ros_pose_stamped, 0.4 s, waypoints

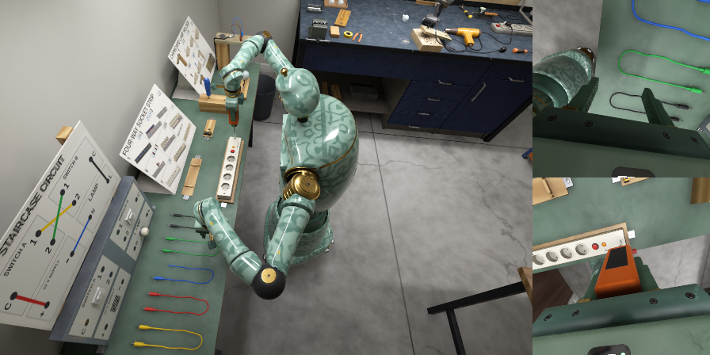R 395 -190 212, 0 0 -100, -1 -100 0, 42. L 394 344 90, 0 0 -100, 100 1 0, 72. Base. Camera 219 722 1085, 0 -56 -83, -99 -8 6
right_pose: {position: {x: 0.3953, y: -0.1900, z: 0.2120}, orientation: {x: 1.000, y: -0.003, z: 0.000, w: 0.001}}
right_gripper: {position: 0.0419}
left_pose: {position: {x: 0.3936, y: 0.3435, z: 0.0901}, orientation: {x: -0.703, y: -0.711, z: -0.002, w: 0.001}}
left_gripper: {position: 0.0718}
base: {forward: 0.0000, left: 0.0000, turn_left: 0.000}

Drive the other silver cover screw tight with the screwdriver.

right_pose: {position: {x: 0.3956, y: -0.1902, z: 0.2068}, orientation: {x: 1.000, y: -0.003, z: 0.000, w: 0.001}}
right_gripper: {position: 0.0322}
left_pose: {position: {x: 0.3942, y: 0.3434, z: 0.0902}, orientation: {x: -0.703, y: -0.711, z: -0.002, w: 0.001}}
base: {forward: 0.0002, left: -0.0001, turn_left: 0.000}
